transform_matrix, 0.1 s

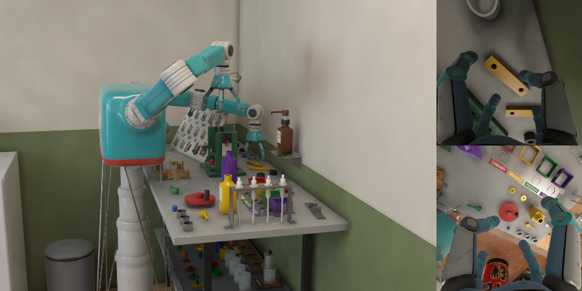R 310 -350 347, -1 0 -100, -27 -96 1, 46, tips 0 -28 123, 66 0 123, 0 31 124, -66 0 123. L 595 133 39, 0 0 -100, 95 31 0, 45, tips 0 29 123, 66 0 123, 0 -30 123, -66 0 123. Base. Camera -190 -2369 646, 23 95 -21, 97 -24 0
right matrix: 0.962 -0.273 -0.011 0.310 -0.273 -0.962 -0.004 -0.350 -0.009 0.007 -1.000 0.347; gripper: 0.046; thumb: 0.000 -0.028 0.123; index: 0.066 0.000 0.123; middle: 0.000 0.031 0.124; ring: -0.066 0.000 0.123
left matrix: -0.309 0.951 -0.001 0.595 0.951 0.309 -0.004 0.133 -0.003 -0.002 -1.000 0.039; gripper: 0.045; thumb: 0.000 0.029 0.123; index: 0.066 0.000 0.123; middle: 0.000 -0.030 0.123; ring: -0.066 0.000 0.123
base: 0.000 0.000 0.000

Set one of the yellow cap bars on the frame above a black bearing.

right matrix: 0.962 -0.273 -0.011 0.310 -0.273 -0.962 -0.004 -0.351 -0.010 0.007 -1.000 0.347; thumb: 0.000 -0.027 0.123; middle: 0.000 0.032 0.124
left matrix: -0.310 0.951 -0.001 0.594 0.951 0.310 -0.004 0.132 -0.004 -0.002 -1.000 0.023; middle: 0.000 -0.029 0.124
